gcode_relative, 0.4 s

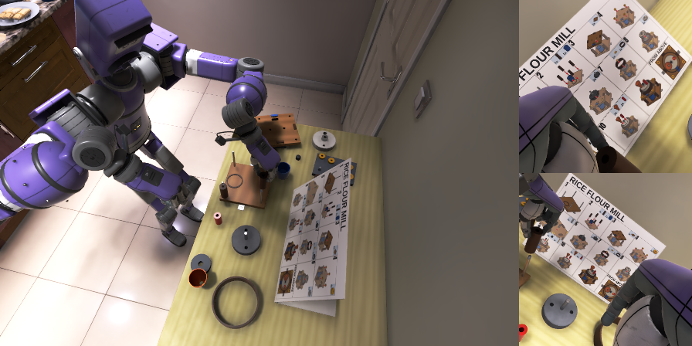R 458 -215 1163, -1 0 -100, 94 34 -1, 18, tips 15 24 124, 15 70 125, 6 43 74, -10 40 66. L 580 29 1046, 0 0 -100, -99 11 0, 11, tips 15 -28 124, 15 -65 125, 7 -44 66, -10 -42 58. Base. Camera 806 -394 1786, -27 48 -83, 86 51 1

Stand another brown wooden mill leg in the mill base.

T1 G91 G1 X0.0 Y0.0 Z0.0 A0.0 B0.0 C0.0 S17.5
T2 G91 G1 X-0.4 Y-3.8 Z-6.3 A0.1 B-0.3 C0.0 S0.0
